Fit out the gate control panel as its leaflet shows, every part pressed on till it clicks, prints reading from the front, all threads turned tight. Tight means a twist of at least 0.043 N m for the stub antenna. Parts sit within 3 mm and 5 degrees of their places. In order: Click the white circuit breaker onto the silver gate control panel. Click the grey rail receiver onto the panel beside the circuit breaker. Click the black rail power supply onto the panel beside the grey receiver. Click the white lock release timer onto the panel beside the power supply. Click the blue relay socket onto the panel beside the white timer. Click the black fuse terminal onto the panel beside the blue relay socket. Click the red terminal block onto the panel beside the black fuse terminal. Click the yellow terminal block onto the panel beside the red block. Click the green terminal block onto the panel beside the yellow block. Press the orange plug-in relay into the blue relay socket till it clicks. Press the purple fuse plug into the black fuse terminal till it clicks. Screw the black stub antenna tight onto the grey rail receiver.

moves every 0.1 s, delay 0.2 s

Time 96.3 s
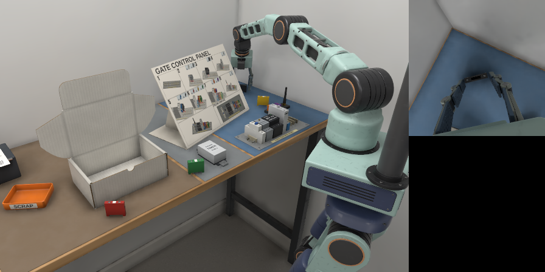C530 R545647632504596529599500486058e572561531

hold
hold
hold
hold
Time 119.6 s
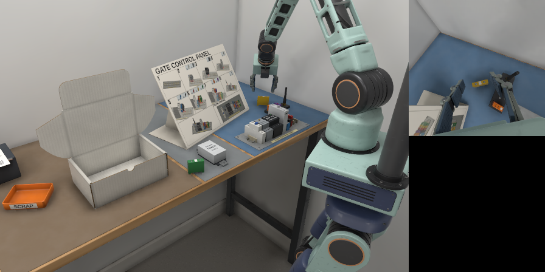C530 R565635593509584554599499484071e574511499

hold
R499500500500499500500
hold
R500500500
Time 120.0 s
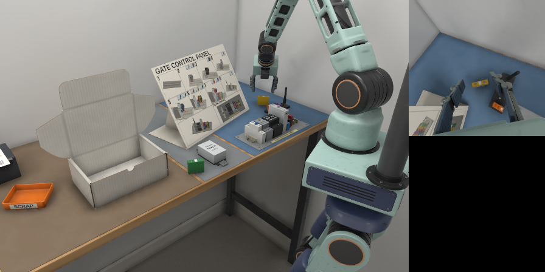C530 R565635593509584554599500484071e574511499

hold
R500501500
R501502500
R501507500
R502513500500501501500
R502517501501501501493
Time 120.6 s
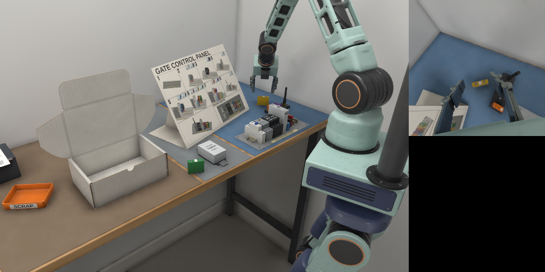C530 R566636593509584554599500484071e573511499

R502518504
R501515504500500500493
R501508503
R501503501
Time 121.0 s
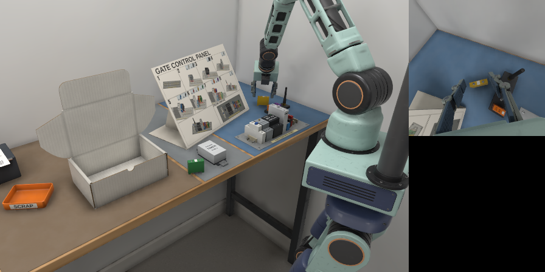C530 R566643593509584554599501484062e566517501

hold
hold
hold
R500500500500500500476
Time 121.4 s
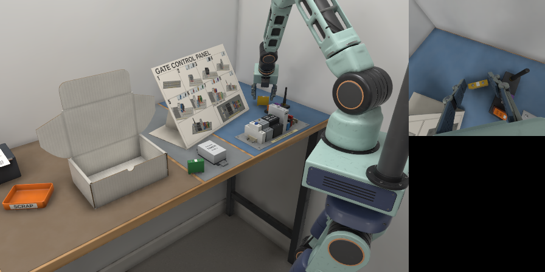C530 R567645594508584554599501484062e565517502

hold
hold
hold
hold
hold
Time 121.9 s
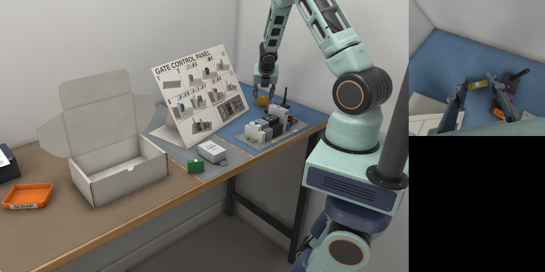C530 R567645594508584554599501484049e565517502

hold
hold
hold
hold
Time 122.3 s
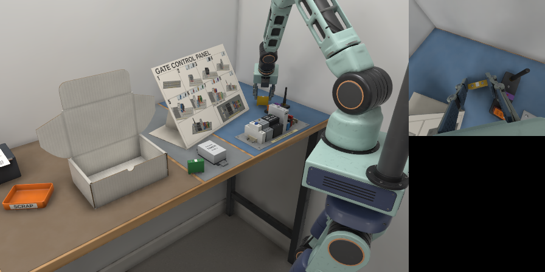C530 R567645594508584554599501484048e565517502

hold
R500498500
R501492499
R502484497500501500500
R505474490499505500500
R508468481499509500500
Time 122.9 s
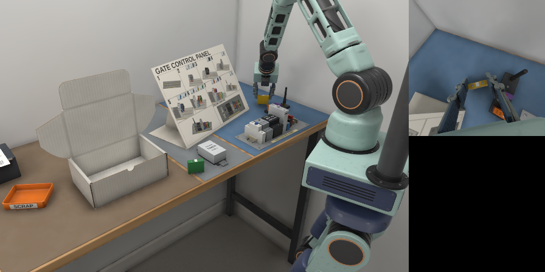C530 R567641594509584554599501483048e569514501

R513466469498513500500
R517470459498518501500
R521480452498522500500
R523491448498523499500
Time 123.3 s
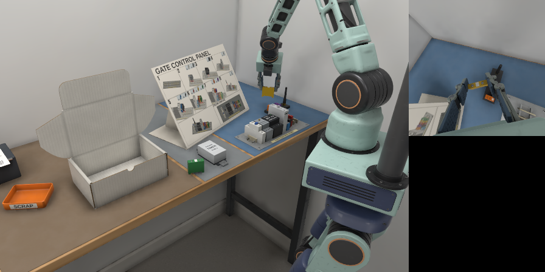C530 R572627581518585550594501465048e578504489

R523503447499524499500
R523512449500524499500
R520520456501521498500
R515524466501516498500
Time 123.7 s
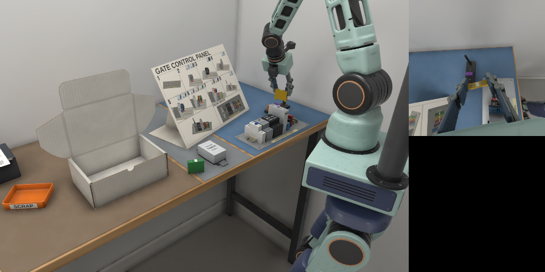C530 R582627559534585541576500435048e577499479

R509522479500510498500
R505517489500505499500
R502509496
R501504499
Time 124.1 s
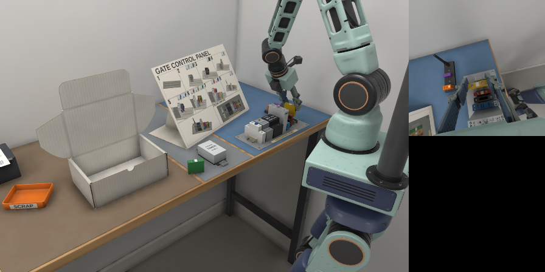C530 R587636549543583535565499424048e571502481

R500501500
hold
hold
R500500500
hold
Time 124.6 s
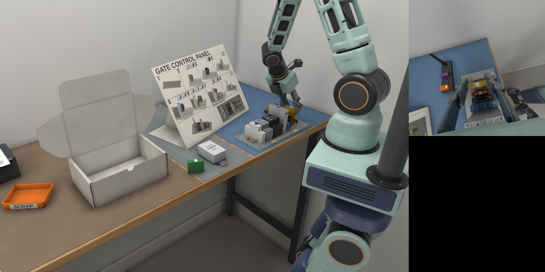C530 R587637549542583535565500424048e570503482

hold
R498501498500501501500
R497502497501502501500
R498505498
R499508499
R500509500
R500508500
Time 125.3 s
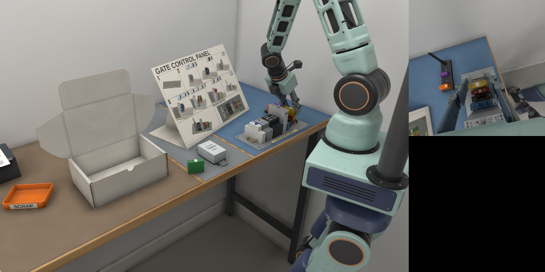C530 R586639548542583535563501423048e568504482

R500508500
R500509500
R500508500
R500508501
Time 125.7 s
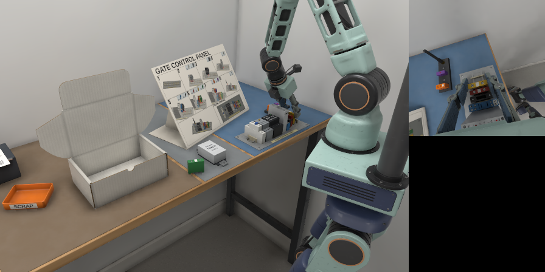C530 R587642548542583535563501422048e565506484

R501512501
R501514501e494508509
R501515501e493508508
R501514501e493508506
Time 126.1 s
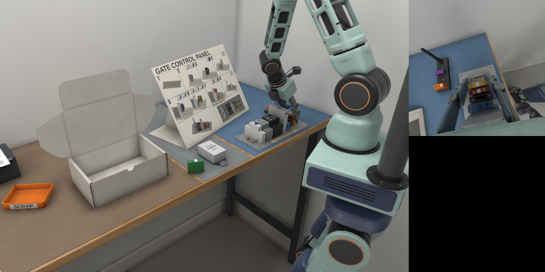C530 R586643548543583535563500423048e565506485

R501510501e495505503
R501506500e498502501
R500504500e500501500
R500502500e501500500
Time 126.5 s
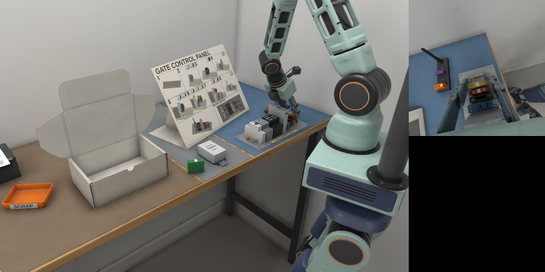C530 R586643548543583535563500423048e565506485

R500501500
hold
hold
hold
R500500500
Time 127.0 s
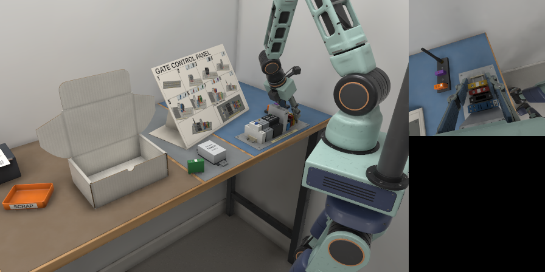C530 R586643548543583535563500423048e565506485

hold
hold
hold
R500500500500500501517
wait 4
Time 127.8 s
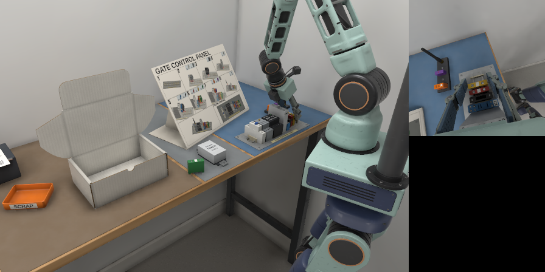C530 R586643548543583535563501423066e566506485

hold
R500499500
hold
R499495499
R498488498500499500500
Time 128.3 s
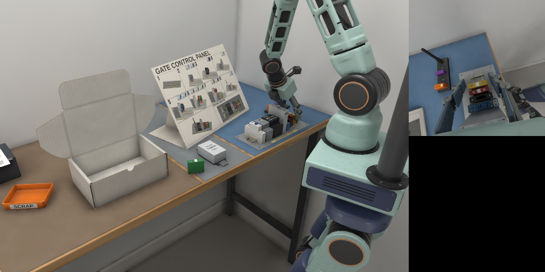C530 R586643548542583535563501423065e566506485

R493478493500497500500
R486470486499495501500
R477466478499492501500
R469467471499489502500
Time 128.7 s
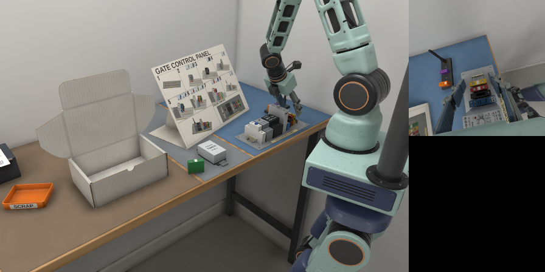C530 R583634545540584537567501425066e573500477

R461475467499487502500
R455486466500485501500
R450497465500485501500
R448503465500485501500
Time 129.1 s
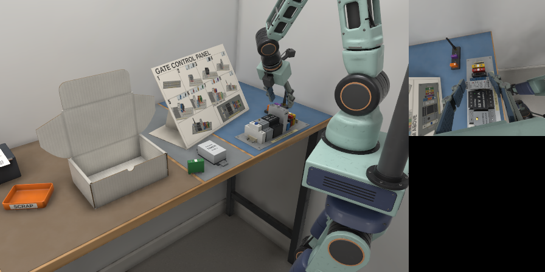C530 R567623531530585544580503440065e583493463

R449504463501485501500
R450505460501484501500
R453505456502484501500
R457505453502484501500
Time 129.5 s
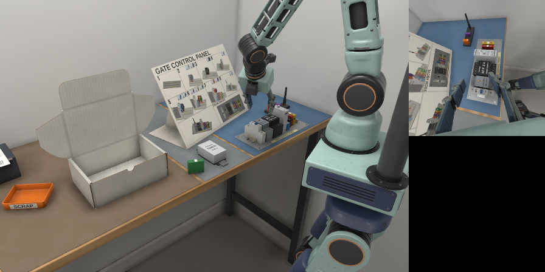C530 R546624515518584551591504459065e579493458

R460506450503483501500
R462506450504482500500
R461506451504483499500
R457505452505483499500
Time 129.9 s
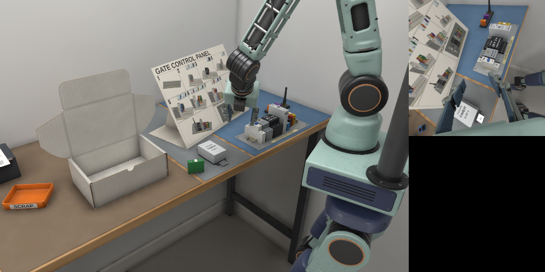C530 R529626494505581558598506484065e572495453

R456505455506484499500
R455506456506485499500
R457507458506486498500
R462509463506487498500
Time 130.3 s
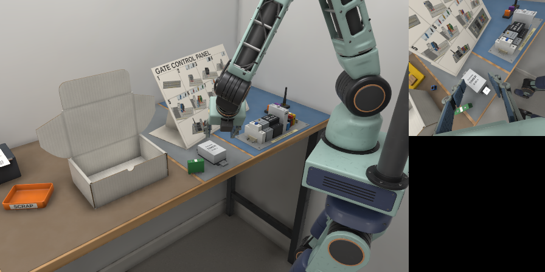C530 R510628474491576565600504508065e559501446

R470511472504489499500
R481512483503493500500
R492510493
R497506498
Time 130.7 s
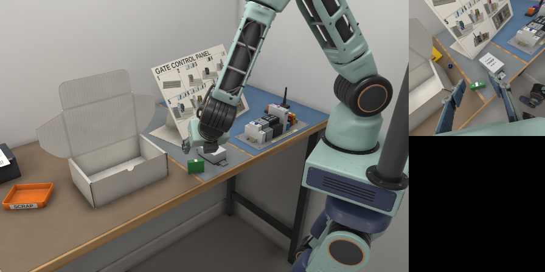C530 R497633461483571569597501523065e547509440

R499502500
hold
hold
hold
